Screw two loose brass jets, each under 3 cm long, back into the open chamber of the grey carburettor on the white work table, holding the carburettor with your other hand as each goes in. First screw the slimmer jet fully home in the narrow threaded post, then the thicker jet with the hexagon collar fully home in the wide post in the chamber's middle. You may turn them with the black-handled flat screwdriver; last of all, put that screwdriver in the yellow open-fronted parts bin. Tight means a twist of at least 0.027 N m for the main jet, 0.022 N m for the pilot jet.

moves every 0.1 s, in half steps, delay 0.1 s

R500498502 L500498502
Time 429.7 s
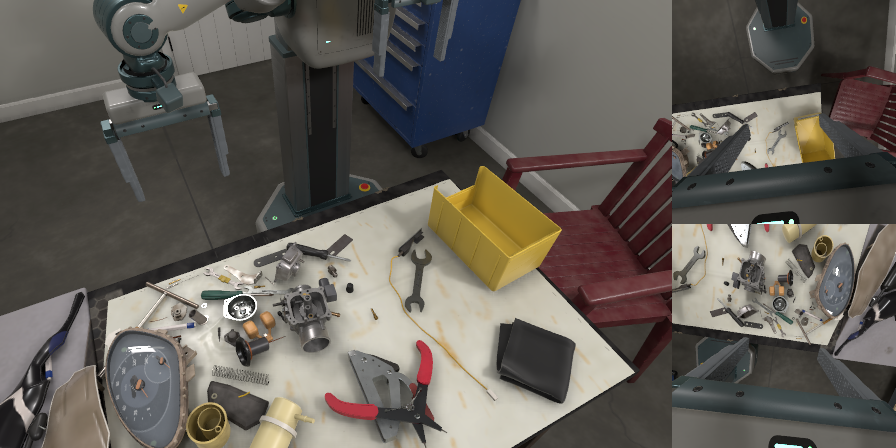C548 R438630388500600500410500456128e501543442 L537613455500600500590500544128e614565484

R498498502
R490496495500500504500 L500498504
R477496484499500508500
R460494471497500516500
R443492458496502522500
R426488443496502530500e488540467
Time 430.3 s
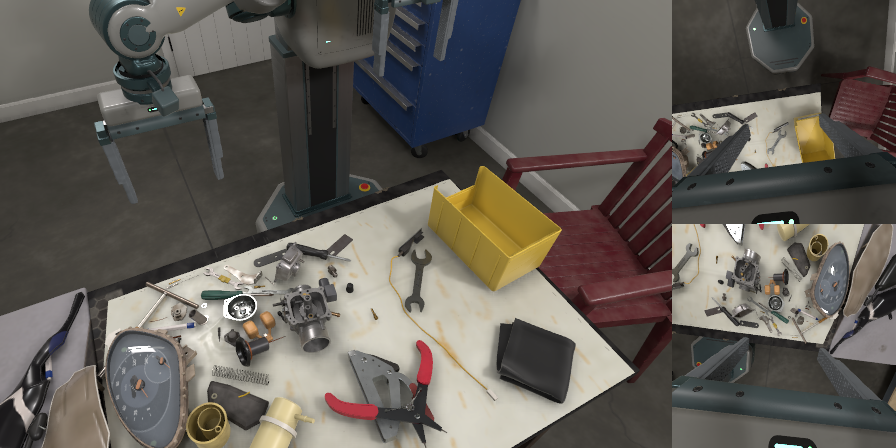C548 R433629385494600500410494456128e501546439 L537613456500600500590500544128e614565484

R411482430496500536500e485548461
R399476417493498544500e483556457
R392468406491498549500e481568451
R389460394490496555500e479578448
R388452384488492559500e474586446
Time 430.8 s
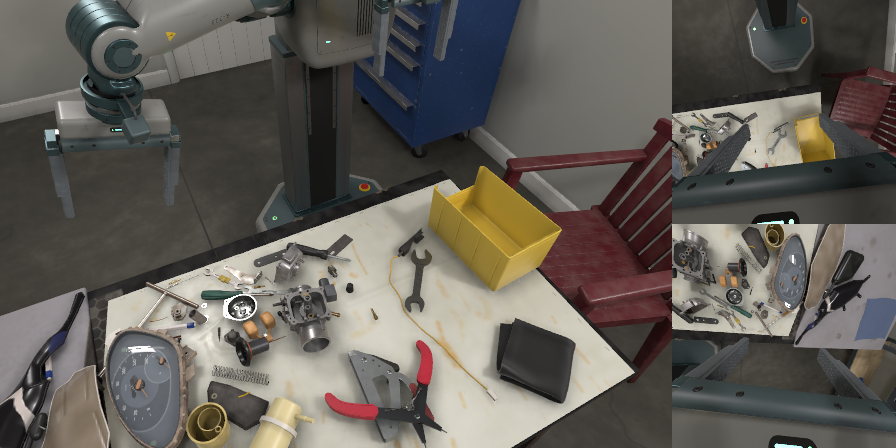C548 R413625368466594496416467457128e496558429 L537613456500600500590500544128e614565484

R394446374488488563500e472592448
R405440367487484565500e467598450
R424438358487480565500e465600455
R444442354487476565500e461606457
R468450351488472563500e460606463
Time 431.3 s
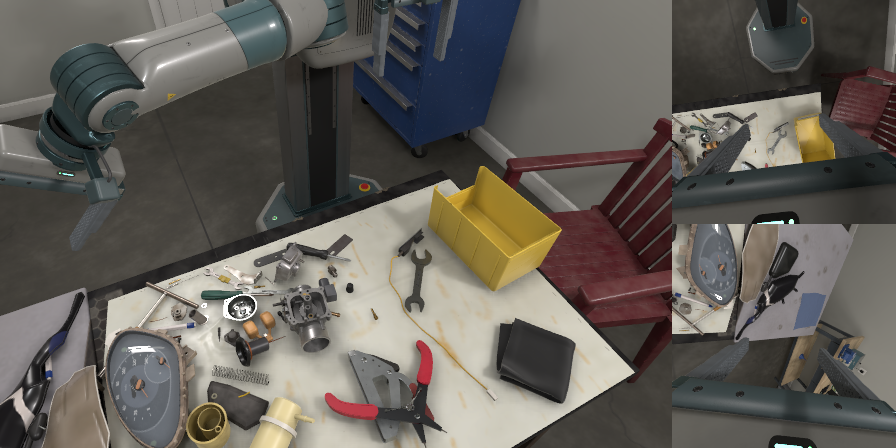C548 R393614340429569484444431454128e488577419 L537613455500600500590500544128e614565485

R490462351490466561500e460608467
R514476353492462560500e460604473
R532494360494460554500
R549512369497460548500
R558526382499460542500
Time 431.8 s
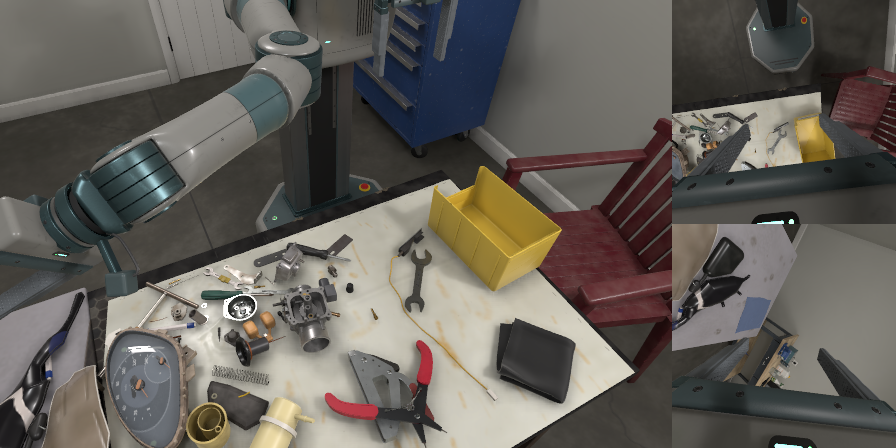C548 R393608308414533462489414450128e479597413 L537613455500600500590500544128e614565485

R565542396501460538500
R566552412504462532500
R563556430504466526500
R556554446505470520500
R545546463505476516500
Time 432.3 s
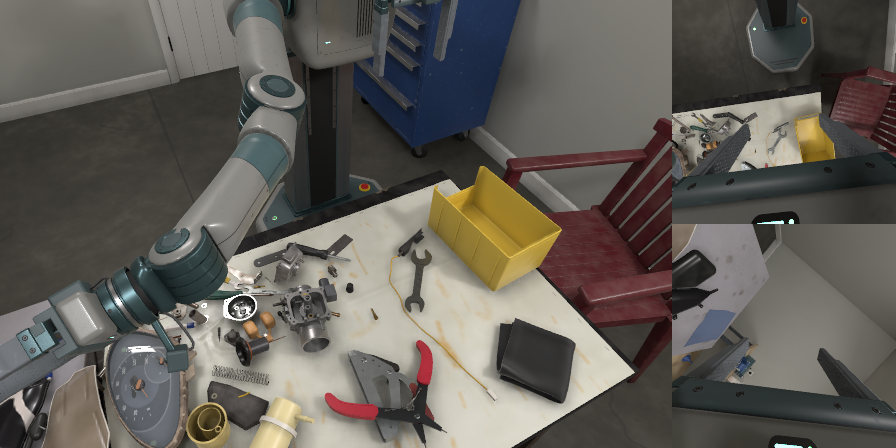C548 R406619287421514440524417450128e473612412 L537613455500600500590500544128e614565485

R534534476505484510500
R521518489504490506500
R510506499
R504500504
hold
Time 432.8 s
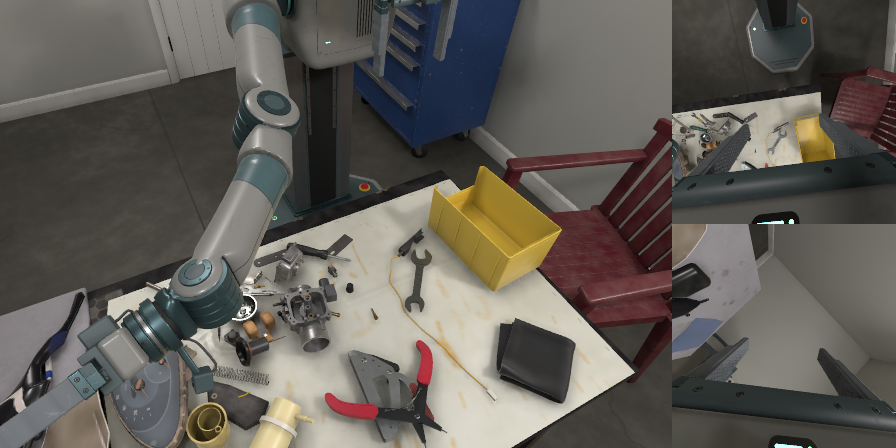C548 R412625282426510434534420450128e471616412 L537613456500600500590500544128e614565485

hold
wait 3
R500496506
R500496502500496502500
R496500496502494506500
R495504490503488510500
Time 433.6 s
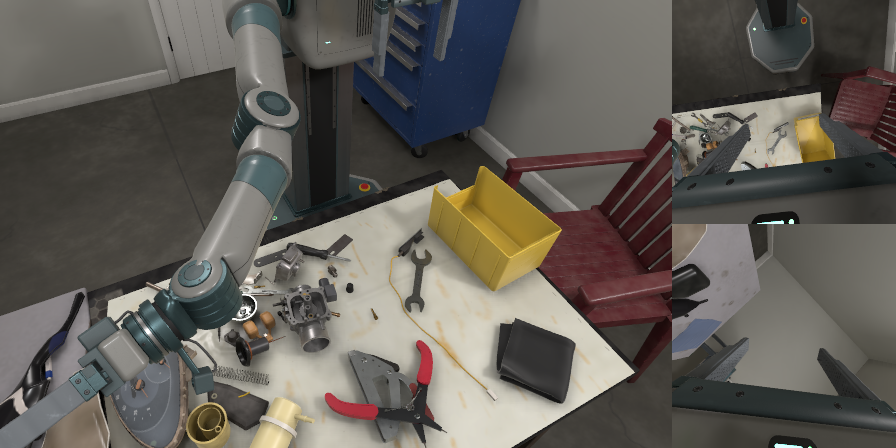C548 R412625281427510432536421450128e470616412 L537613456500600500590500544128e614565485

R491508483505484514500
R489510479509478519500
R492514473510474525500e460534501
R498518468512468531500e452542503
R502522466512464535500e444548504
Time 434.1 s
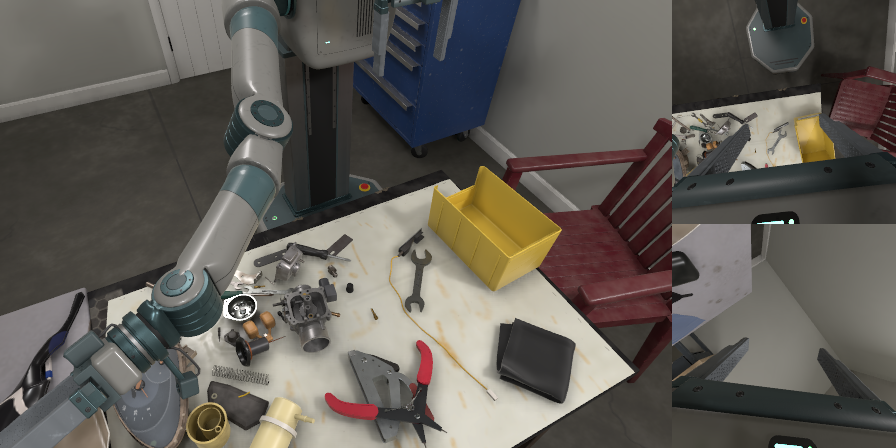C548 R410628275437504422554431453128e465622412 L537613456500600500590500544128e614565485

R508526464513458539500e443550506
R518532467515454545500e441552510
R532538472517450549500e439556512
R543544481516446553500
R547536489511442549500e427552517
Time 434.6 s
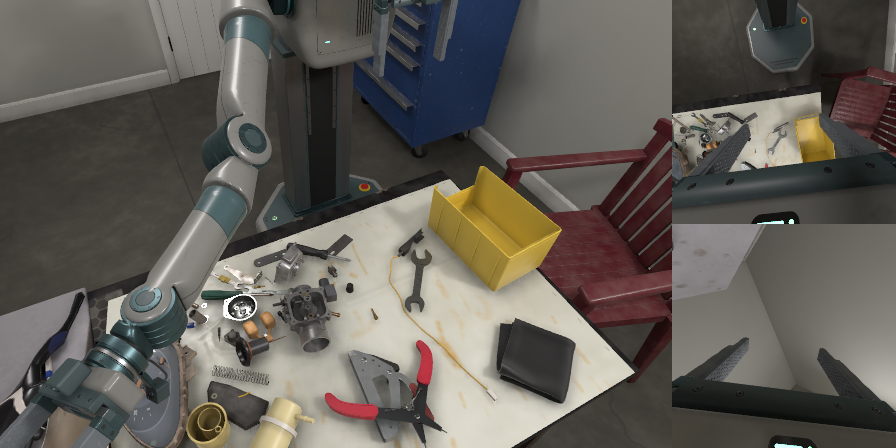C548 R414637267466498406586459470128e454633414 L537613455500600500590500544128e614565485

R542514497502440536500e415538516
R535496510498438524500e403526515
R538486525497436516500e403518515
R541484541497434514500e405510517
R542490557497434512500e402504519
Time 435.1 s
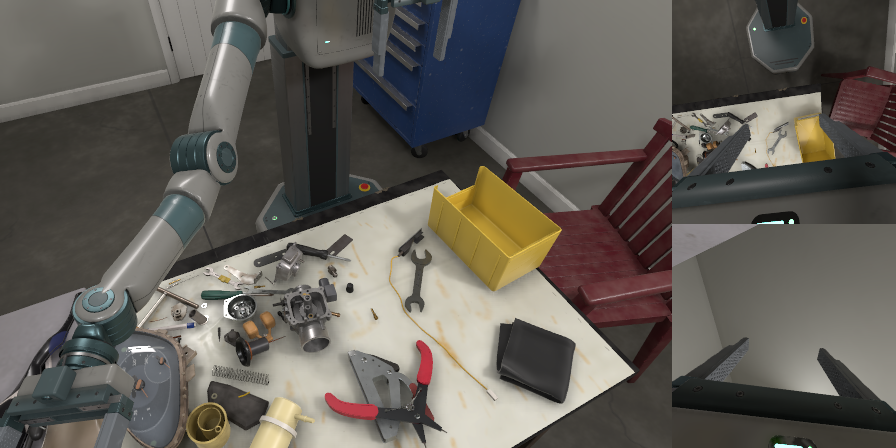C548 R422639268511496401597478511128e435639418 L537613456500600500590500544128e614565485

R537494575497434510500e404500521
R532496588497434510500e406490524 L502498502
R527500600497436508500e412484522
R521502610500438506500e418478522
R514506615502442504500e426478523
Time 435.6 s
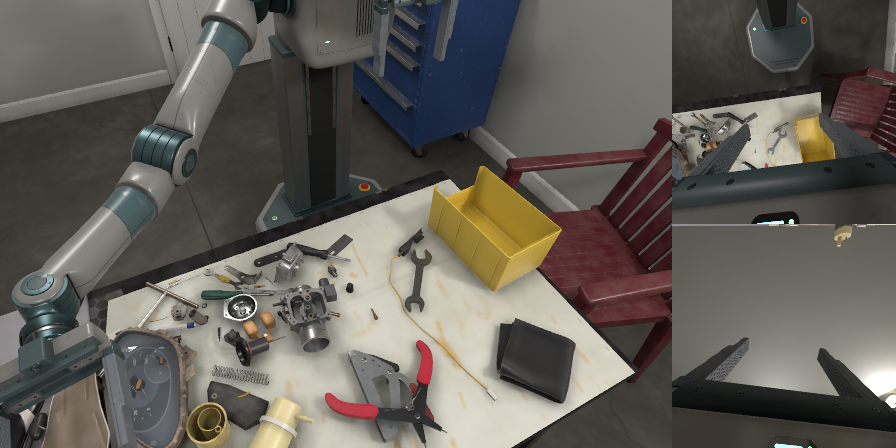C548 R429640284554497416583484554128e415640424 L537613455500600500590500544128e614565485

R508504619502446504500e430478521
R504504619502450504500e438478520
R498502614502454502500e447474518
R493500606502460500500e455476515
R489500595502466500500e463478513
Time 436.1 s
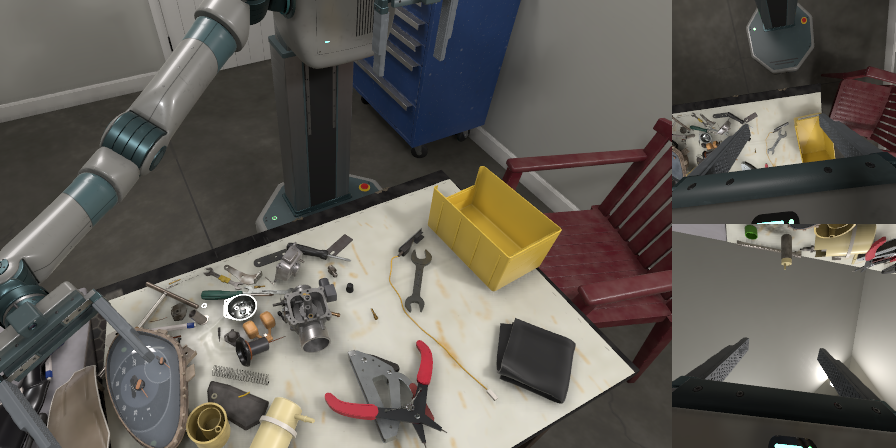C548 R429642307580500440560484579128e401638430 L537613455500600500590500544128e615565485

R490498584502470500500e473478510
R491496572502476500500e480484505
R494496556502482500500e484486503
R497496540500488500500
hold
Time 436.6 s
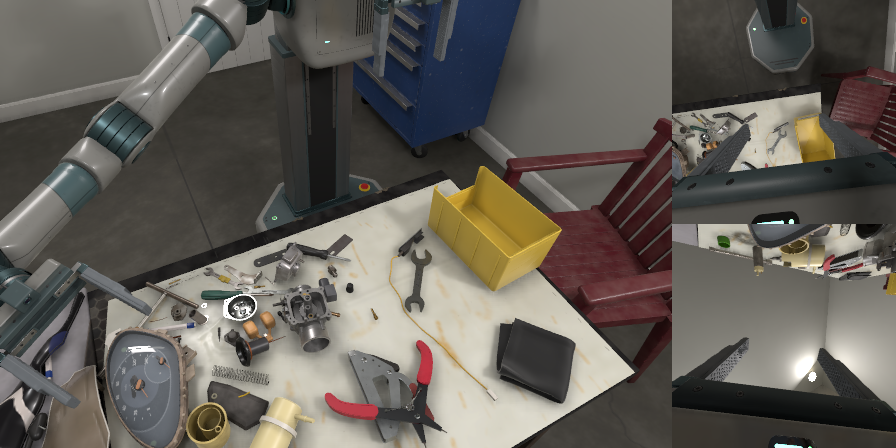C548 R427643321589501454546483587128e394636433 L537613455500600500590500544128e615565485

R501494512
hold
hold
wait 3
R504496506
R512490507500496502500
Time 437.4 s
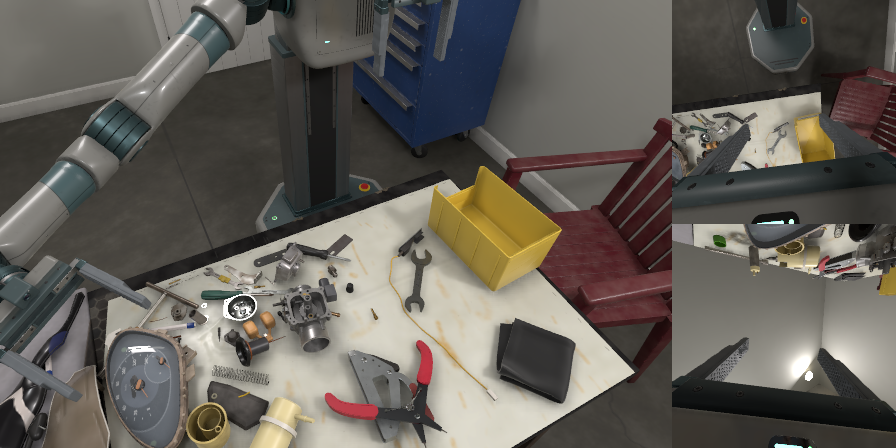C548 R426643321589501455545483588128e394636433 L537613455500600500590500544128e615565485

R523482510500492506500
R539470513499488512500
R553464520497484518500
R566456527496480524500e499470490
R578454533496476528500e499462490
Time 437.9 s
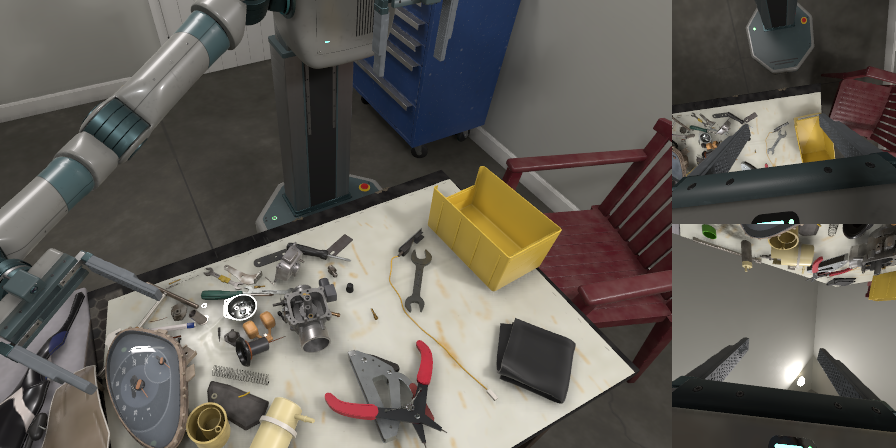C548 R435638324592509463538488592128e395632431 L537613455500600500590500544128e615565485

R587452542498474532500e497458488
R593458550498472536500e499456488
R594464561499470542500e499450488
R593474571499470546500e497450490
R589486580499470550500e495448492
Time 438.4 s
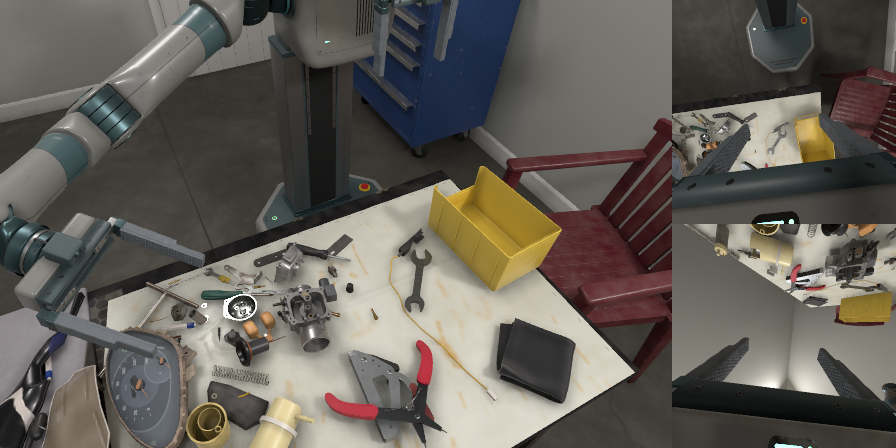C548 R454630334592534482520498598128e392623430 L537613455500600500590500544128e615565485

R580498588498472552500e492450493
R570512593498474554500e490448495
R557524598500476556500e490450499
R543536601500476556500e490452501
R529544602500478554500e488456505
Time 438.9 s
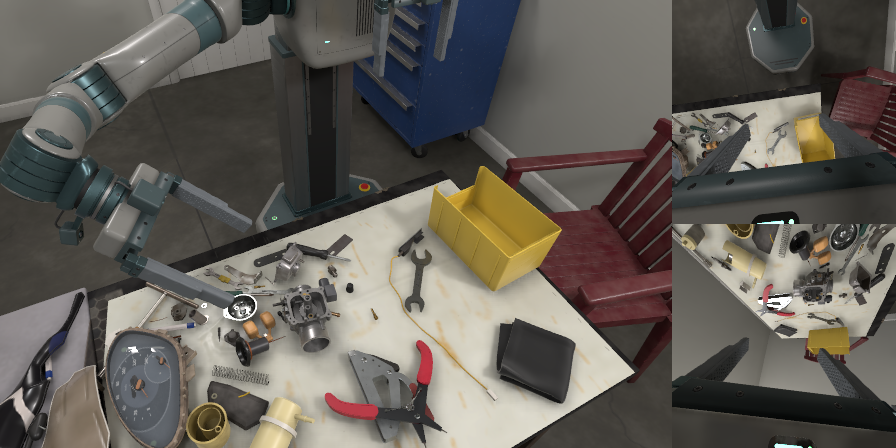C548 R468633353573568497501503600128e388612431 L537613455500600500590500544128e614565485

R517550601498480552500e485456507
R503552600499484548500e485462507
R493554598499486546500e483466511
R486552591499488542500e485472509
R482550585499488538500e487472507
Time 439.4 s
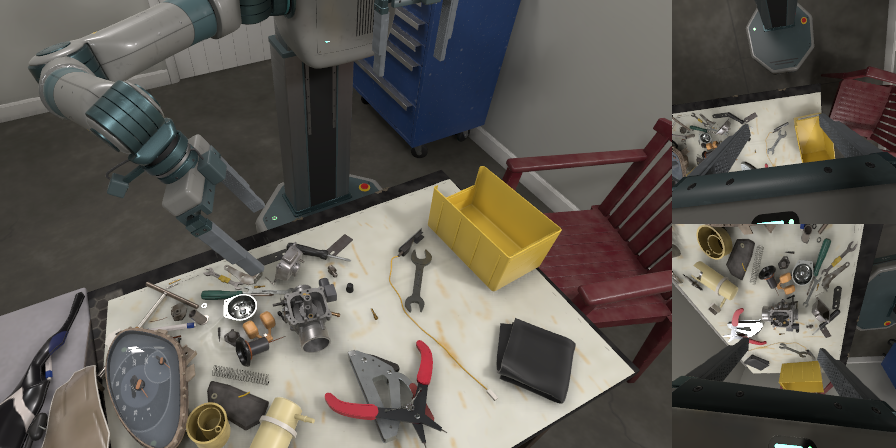C548 R469645373544590503488502599128e384604434 L537613455500600500590500544128e614565485

R481546579500490534500e489482507
R479540571500492528500e489482509 Le500502498
R480532561498494524500e491488507
R483524549499494518500e493486508
R485518537499496514500
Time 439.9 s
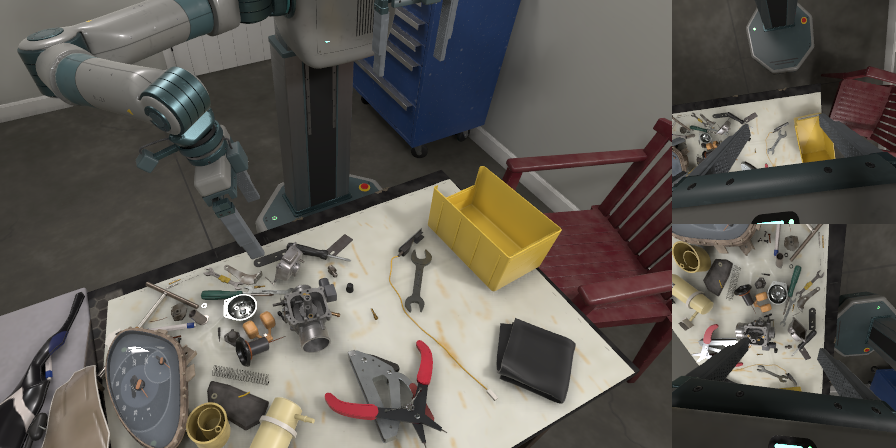C548 R464653387524597504483501598128e381600436 L537613455500600500590500544128e614565485

R490512525
R497506516500498504500
hold
hold
hold
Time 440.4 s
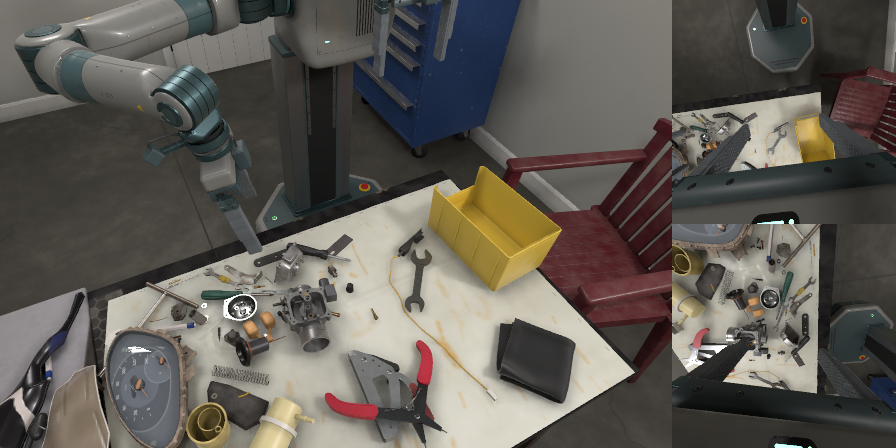C548 R463655390521598504481500598128e380599437 L537613455500600500590500544128e614565485

hold
R500496502
R502494504
hold
hold
R502496504
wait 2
R504512502500500502460 L496504496500494504500
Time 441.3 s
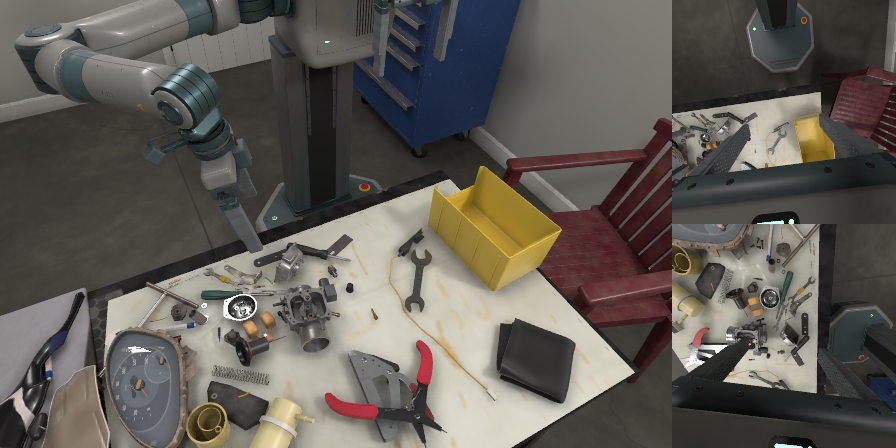C548 R463655391521598504481500598128e380599437 L537613455500600500590500544128e614565485

R506528502502498502460 L493510487499486508500
R508552503502498502460 L488518477497476516500
R506566502500498500469 L484524467497468520500
R506574502 L479530458496460526500
R504570502 L475532452496454530500
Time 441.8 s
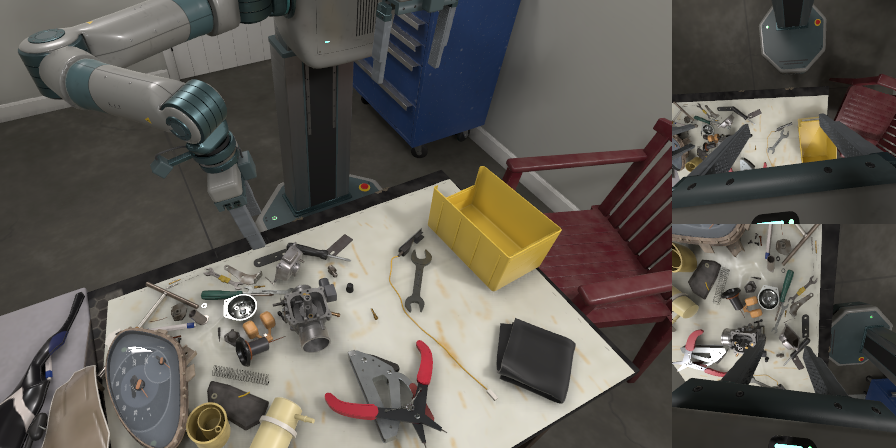C548 R464664391520598505480499598064e381602436 L535616451491600498582508556128e617570484

R502558502 L472534448496450532500
R502544504 L472536444496448532500
R502524502 L474536442496448532500
L474536442496448532500
L474534442496450532500
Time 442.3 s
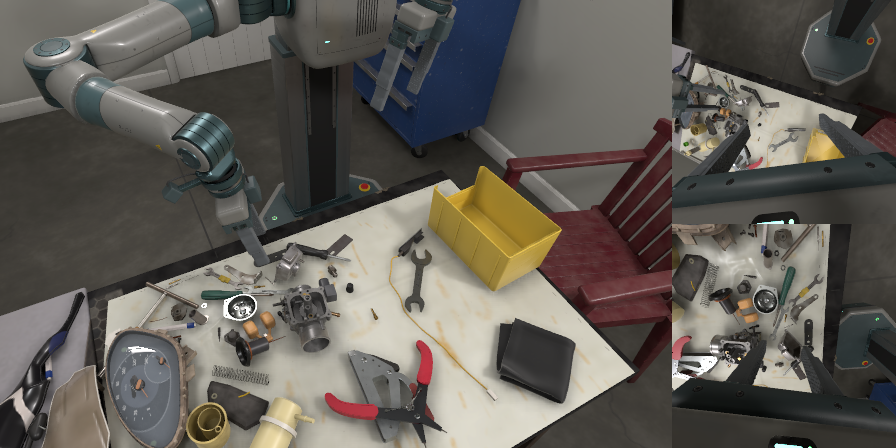C548 R465675391520598505480500598064e381605436 L529624438471595489552525581128e622581484

L472536442496450534500
L472542440498450534500e516562501
L472546436500450536500e514568501
L472552434502452536500e508576499
L471560430503454538500e504584496
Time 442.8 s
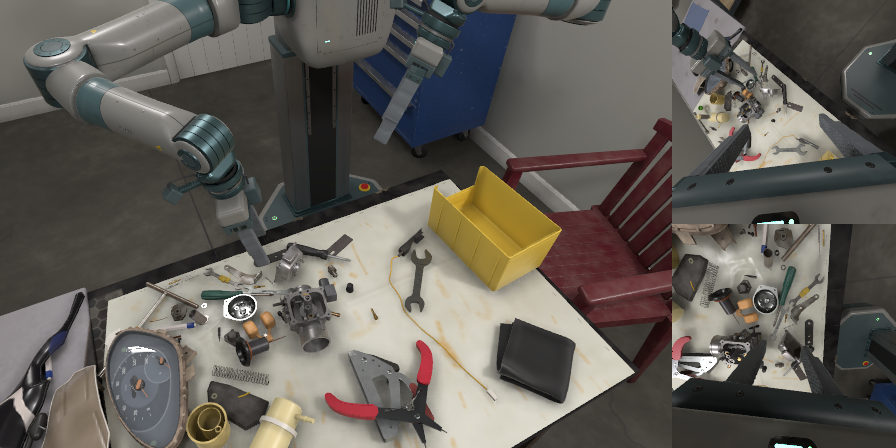C548 R465675391520598504480500598064e381605436 L523633425456586474511534593128e625594484

L469566428505456540500e496594496
Re504498496 L467572424507456543500
L467580422509458543500
L467584420509460545500
L467588420511462545500
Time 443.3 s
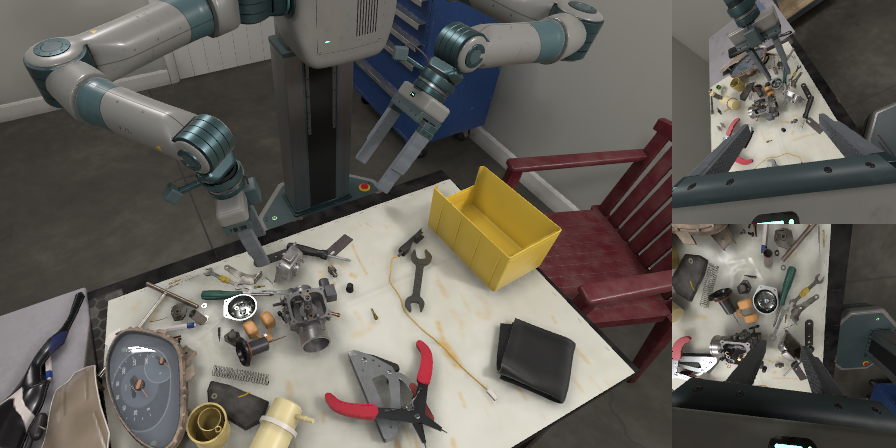C548 R465675391520598504480500598064e381605436 L516649408442572462471525592128e622615483

L467586422511464545500
L469578428509468541500
L474568438508472537500
L481552453506478528500
L488536465505482520500
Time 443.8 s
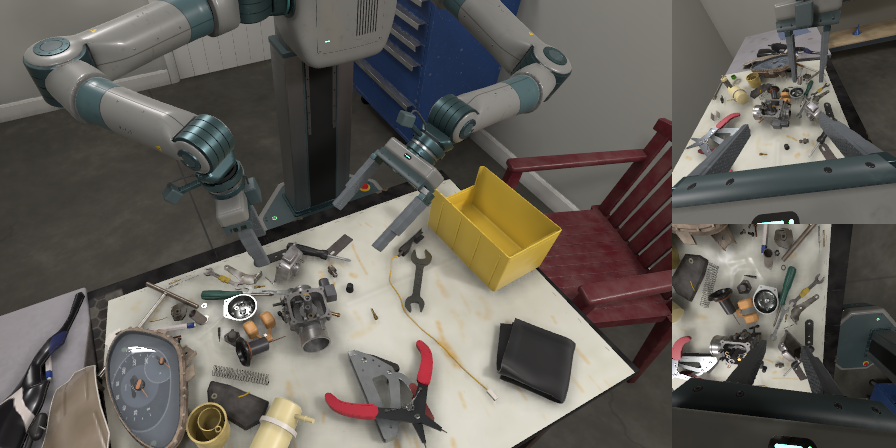C548 R465675391520598504480500598064e381605436 L509666392433557453445505584128e614637484

L493518481
hold
L500500500
hold
hold
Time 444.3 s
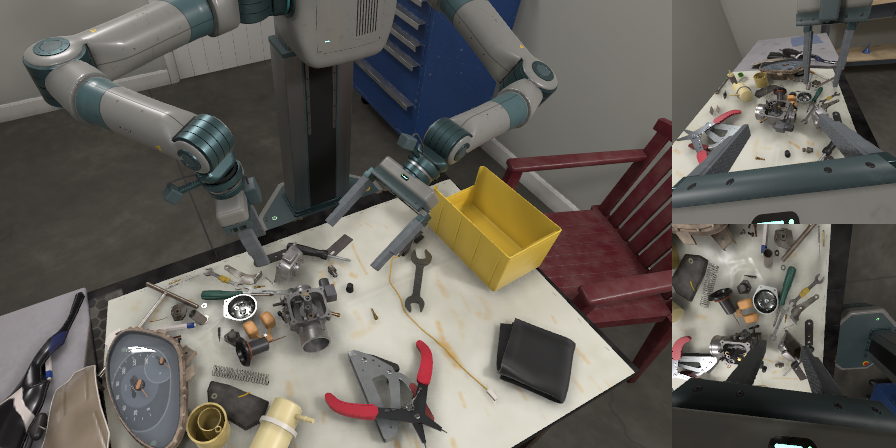C548 R465675391520598504480500598064e381605436 L508670389432553449440500580128e612640485

hold
hold
L502496506
hold
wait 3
R500514502500500500460 L496512498500500500460
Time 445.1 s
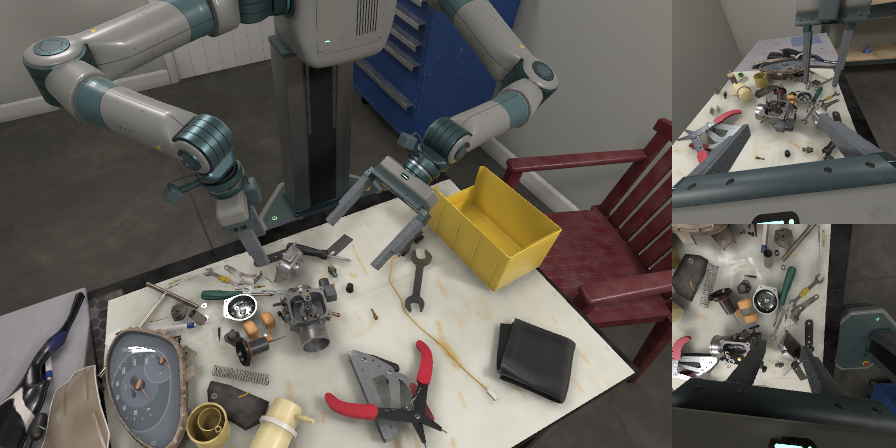C548 R465675391520598504480500598064e381605436 L508670389432553449440500580128e613640485

R500534502500500500460 L492528493500500500460
R500560502500498500465 L487554489500500502466
R500578500 L483568485
R498588500500496500500 L479574483
R498586502 L477570480
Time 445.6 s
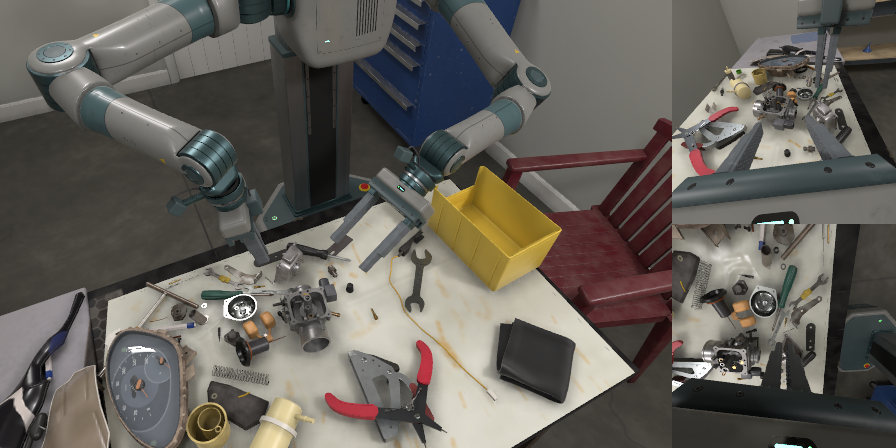C548 R465686390520598505479499598008e382609436 L506679386432553450440500580080e607646485

R498570502 L475558480
R500552502498498500500e511514493 L471546480
R500528502 L469534478
L467530478
L469524480
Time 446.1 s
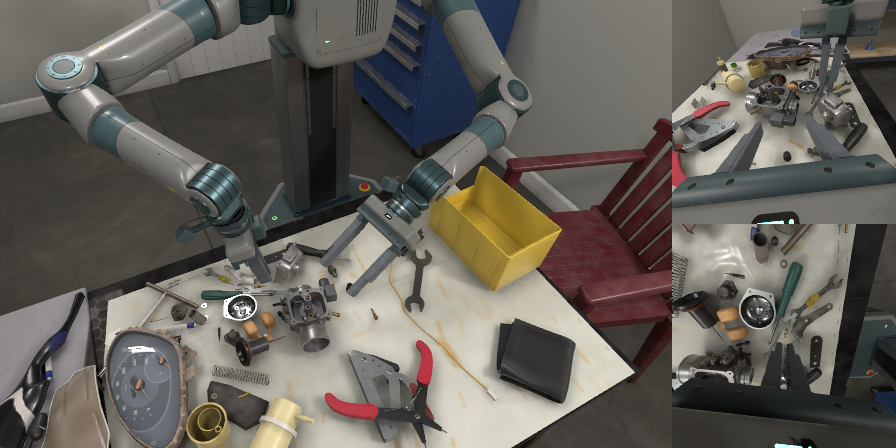C548 R464699390520598505477499597008e383612435 L500691381432553450440500580080e598651482

L473520482
L483510491
L492504495
hold
hold
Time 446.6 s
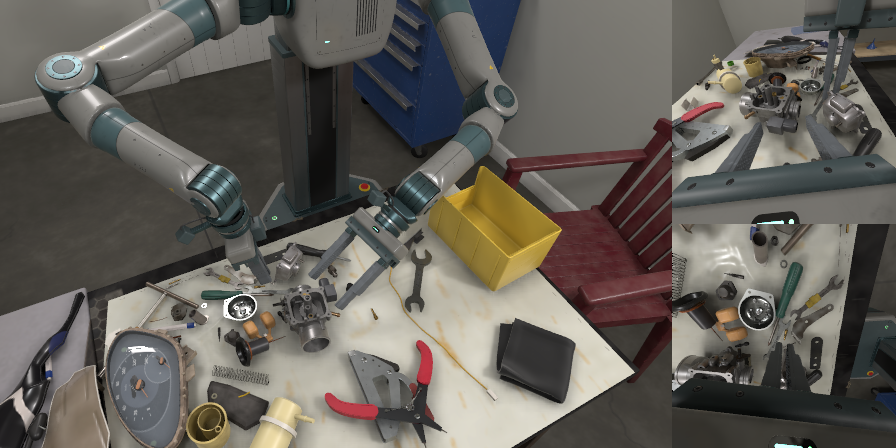C548 R464699390520598505477500597008e383612435 L495694378432553449440500580080e592652481

hold
L502496504500502500493
hold
L502496502500500500493
hold
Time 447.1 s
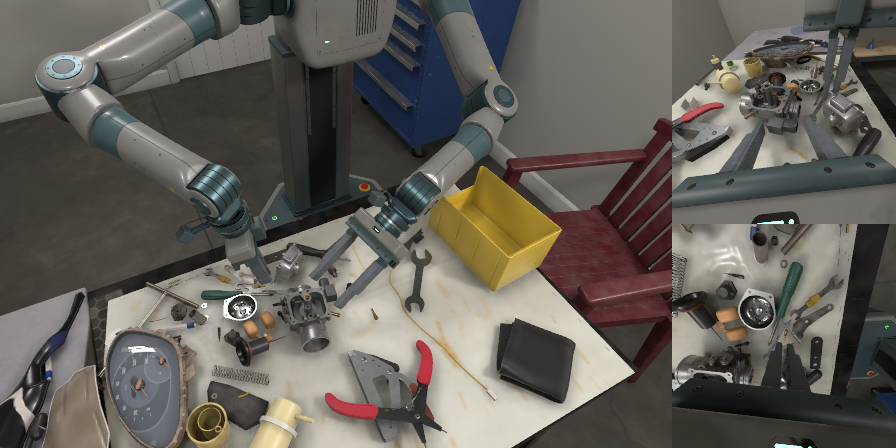C548 R464699390520598505477500597008e383612435 L495694378431553450441500581066e592652481

L500498502500500500493
hold
L500498504500500500493
hold
L500496504498500500493
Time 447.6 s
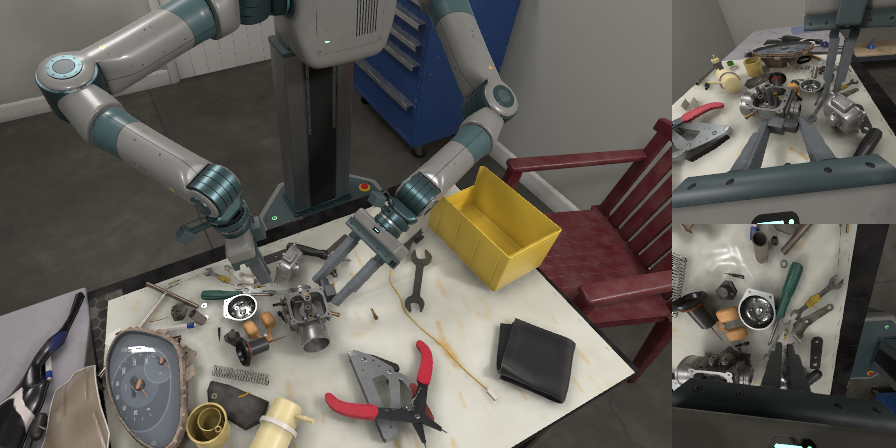C548 R464699390520598505477500597008e383612435 L495694378432553450441499580055e592652480

hold
hold
L500496504500500500504
hold
hold
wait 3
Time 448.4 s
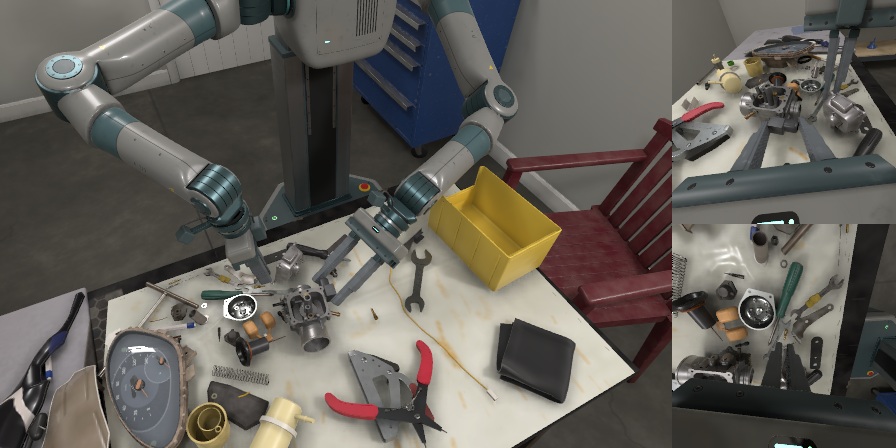C548 R464699390520598505477500597008e383612435 L495694378432553449440500580055e592652481

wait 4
R502506502500502500500
R502512500
R502518500
R502518502500502500500
hold
hold
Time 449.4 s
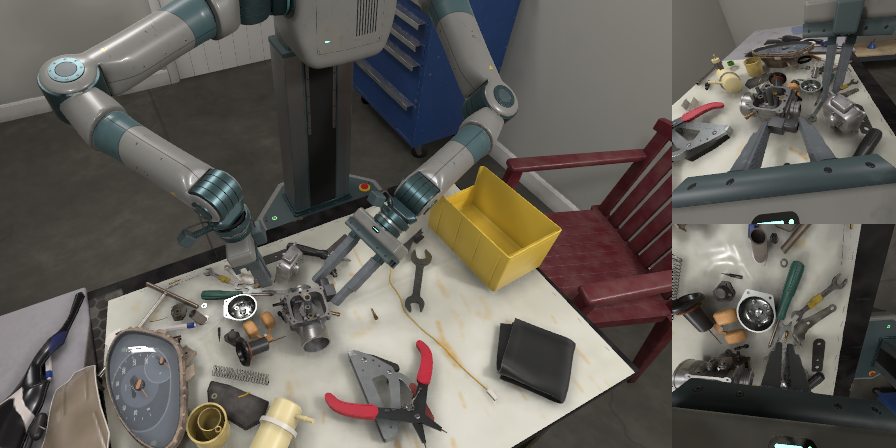C548 R464702390520598505478499598008e383613435 L495694378432553450440500580055e592652481

R500498502
R500498502
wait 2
R502498502
R502500502
R502502502
R500502502
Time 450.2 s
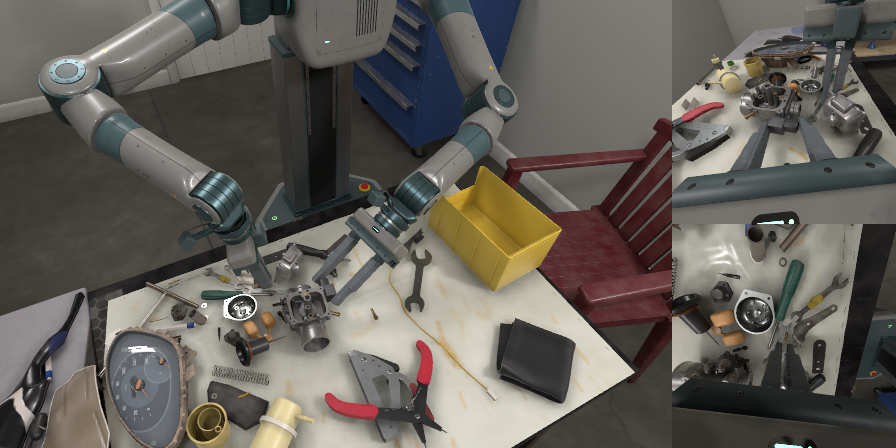C548 R464703390520598505479500598008e384613435 L495694378432553450440500580055e592652481

R500502502
R500502502
R500504502
hold
R502504504
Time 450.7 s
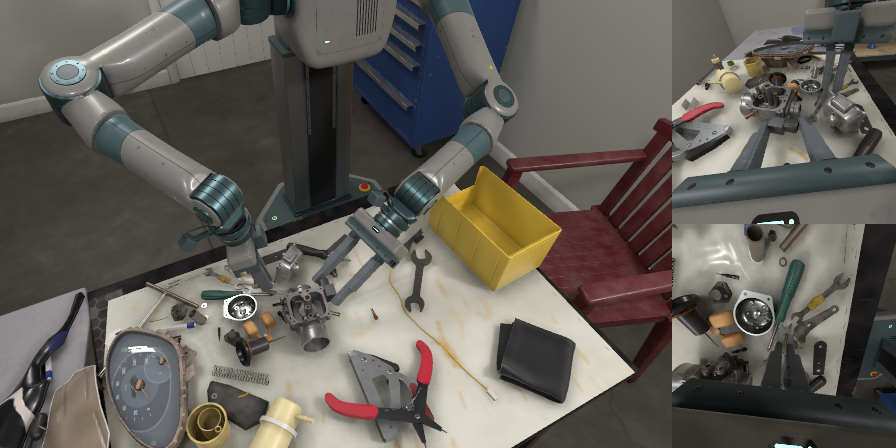C548 R464704390520598505479500598008e384614435 L495694378432553449440500580055e592652481

R502502504
R502504504
R500496502
R500496502
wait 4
R502500502
R500502502
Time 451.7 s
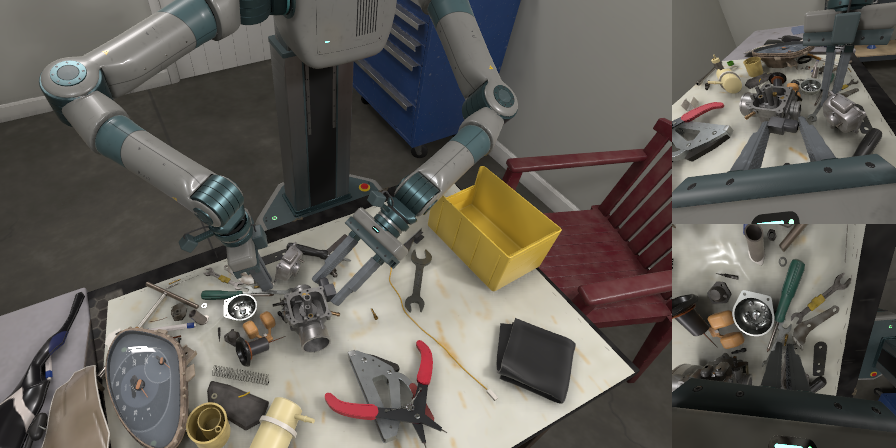C548 R464704390520598505479500598008e384614435 L495694378432553449440500580055e592652481

hold
R496502502500500500504
R492500499
R490500497500500500509
R488500495
R488500493500500500506
R487500491
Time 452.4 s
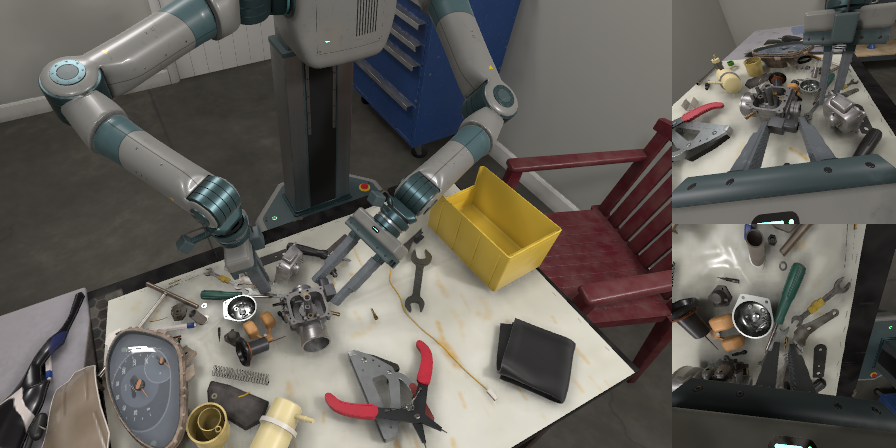C548 R463704389521598505479500598023e383614435 L495694378432553449440500580055e592652480

R487500491500500502506
R487502491
R487502491498500502504
R487500491
R486500493
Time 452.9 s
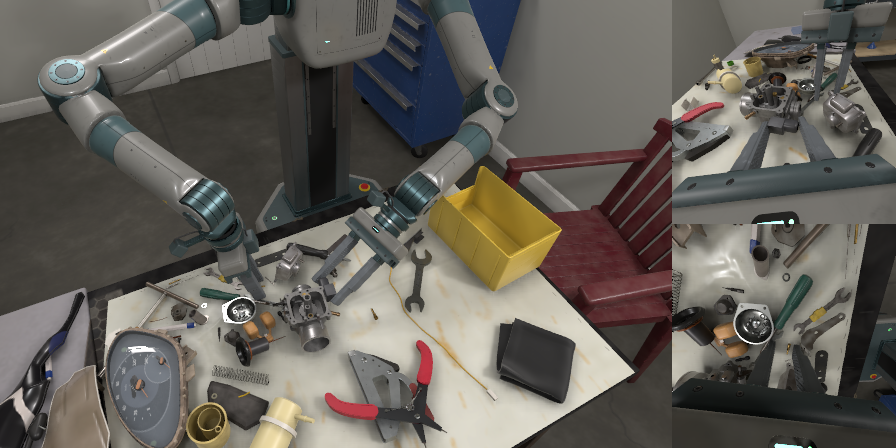C548 R460704387520598504478500598032e382614436 L495694378432553450440500580055e592652480

R488500495
R490500497
hold
R496500500
hold
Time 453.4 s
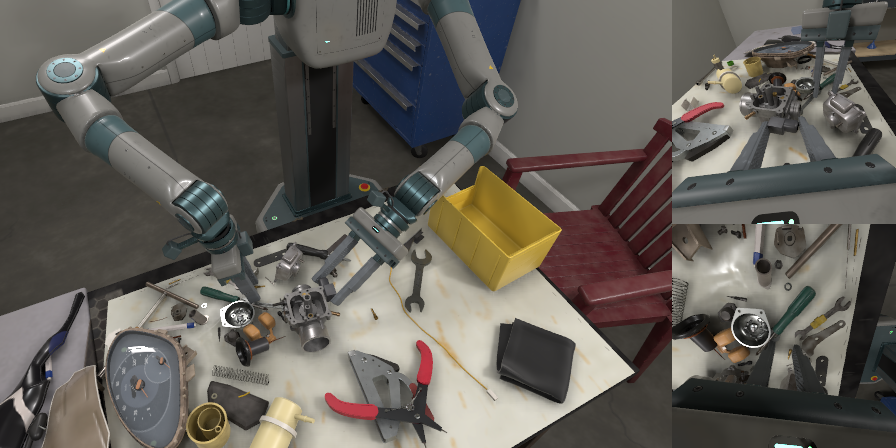C548 R458704386520598504478500598032e382614436 L495694378432553450440500580055e592652480

hold
hold
hold
R500496502
R500490502
R500484502
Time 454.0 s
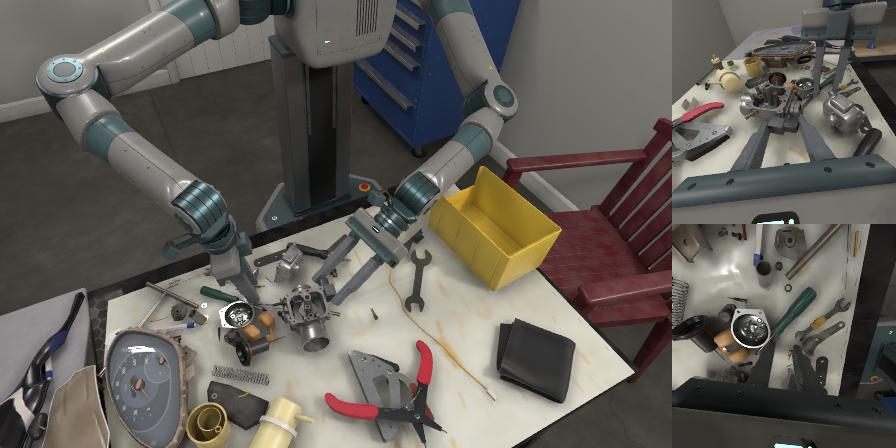C548 R457704385520598504478500598032e382614436 L495694378432553450440500580055e592652481

R502480504
R499486508500502506500
R497494510499502514500
R495500514496504522500
R495502516494504526500
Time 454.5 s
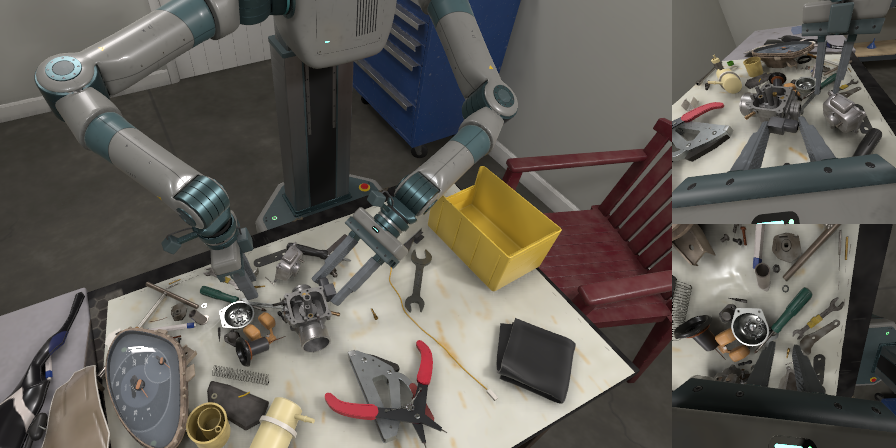C548 R457702386514599503480500598032e383613435 L495694378432553450440500580055e592652481

R493500516494504526500
R493500514496502522500
hold
hold
hold
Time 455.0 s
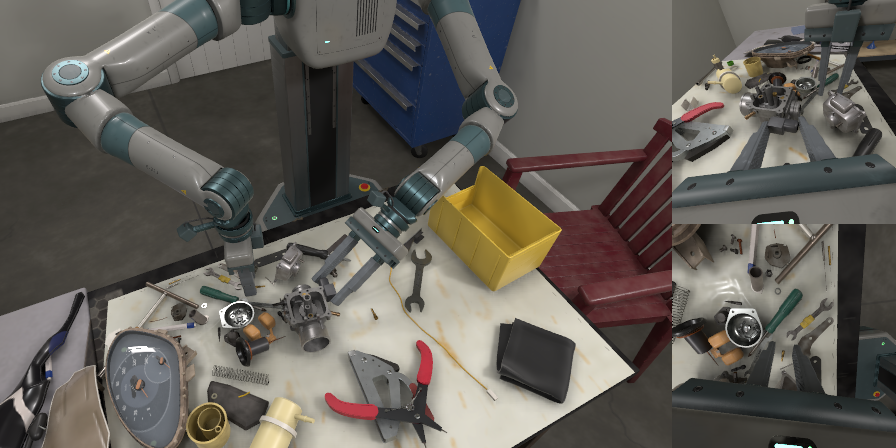C548 R456703388500600501481499598032e386613433 L495694378432553450440500580055e592652480

R500498502500500500478
hold
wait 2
R502496504
hold
hold
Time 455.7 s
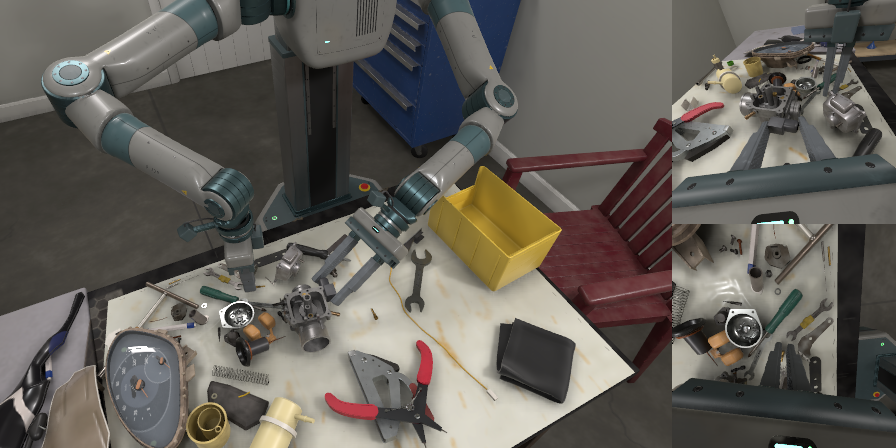C548 R456703389500600501481499598010e386613433 L495694378432553450440500580055e592652481

hold
R502504502498500502500
R504510502
hold
hold
hold
